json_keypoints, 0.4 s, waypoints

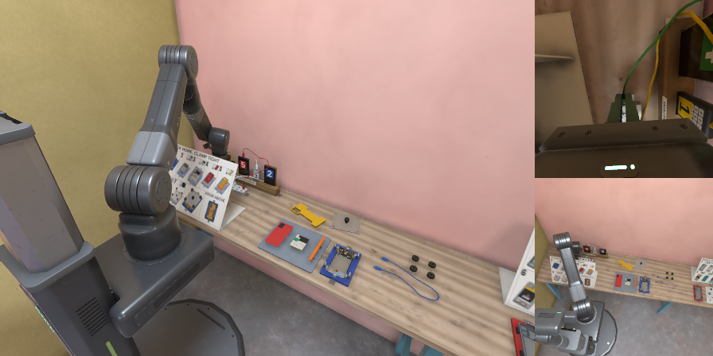R 561 219 39, 0 14 -99, 100 0 0, 6. Base. Camera -230 -555 711, 72 45 -52, 54 -84 2
{"arm": {"points": [561.3, 202.8, 157.8, 548.0, 219.0, 38.9, 573.7, 219.1, 38.8]}, "base": [0.0, 0.0, 0.000]}

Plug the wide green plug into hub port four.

{"arm": {"points": [561.4, 195.6, 152.0, 547.3, 212.5, 33.3, 574.2, 212.6, 33.1]}, "base": [0.0, 0.1, 0.000]}
